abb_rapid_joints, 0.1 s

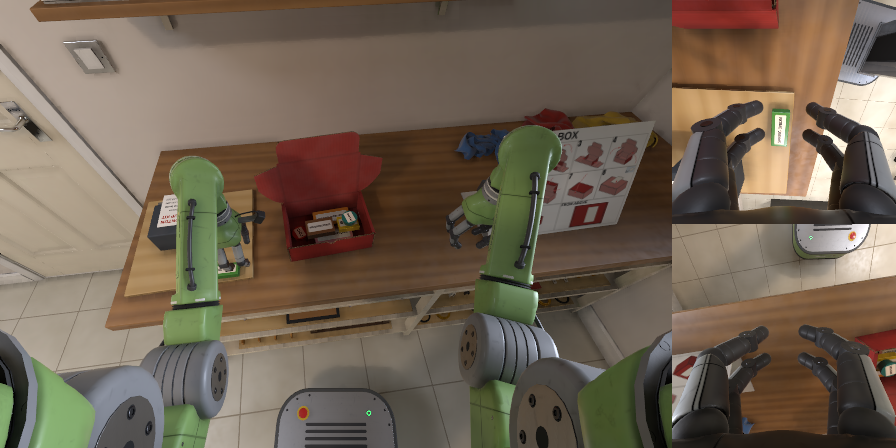R joints 15 -24 96 46 74 -163 -32, 458 -302 171, 0 0 -100, 0 100 0, 32, tips 18 -24 146, 18 24 147, -18 24 147, -18 -24 147. L joints 6 -32 92 53 60 -147 63, 450 236 115, 0 -1 -100, -98 -18 0, 47, tips 18 32 146, 18 -31 147, -18 -31 147, -18 31 146. Torso joints 755. Base. Head 0 55. Camera 105 -1 731, 57 0 -82, 0 -100 0
T_ROB_R: MoveAbsJ [15.4,-23.9,96.4,45.5,73.7,-163.4,-31.7], vmax, fine, tool0;
T_ROB_R: g_MoveTo 32.3;
T_ROB_R: Set_thumb [18.4,-24.0,146.3];
T_ROB_R: Set_index [18.4,24.3,146.6];
T_ROB_R: Set_middle [-18.4,24.4,146.5];
T_ROB_R: Set_ring [-18.4,-24.2,146.5];
T_ROB_L: MoveAbsJ [6.5,-32.2,91.8,52.8,59.7,-146.6,63.2], vmax, fine, tool0;
T_ROB_L: g_MoveTo 46.9;
T_ROB_L: Set_thumb [18.0,31.7,146.2];
T_ROB_L: Set_index [18.4,-31.3,146.5];
T_ROB_L: Set_middle [-18.4,-31.2,146.6];
T_ROB_L: Set_ring [-18.4,31.4,146.5];
Set_torso [755.1];
Set_base [0.0,0.0,0.0];
Set_head [0.0,55.0];

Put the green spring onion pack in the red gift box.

T_ROB_R: MoveAbsJ [15.4,-23.9,96.4,45.6,73.7,-163.4,-31.7], vmax, fine, tool0;
T_ROB_R: g_MoveTo 32.0;
T_ROB_R: Set_thumb [18.4,-23.5,146.5];
T_ROB_R: Set_middle [-18.4,23.7,146.0];
T_ROB_R: Set_ring [-18.4,-23.9,147.0];
T_ROB_L: MoveAbsJ [13.4,-31.0,90.0,53.6,59.9,-147.4,54.8], vmax, fine, tool0;
T_ROB_L: g_MoveTo 47.4;
T_ROB_L: Set_thumb [18.0,31.9,146.2];
T_ROB_L: Set_index [18.4,-31.4,146.1];
T_ROB_L: Set_middle [-18.4,-31.3,146.1];
T_ROB_L: Set_ring [-18.4,31.4,146.0];
Set_base [0.0,-0.1,0.0];
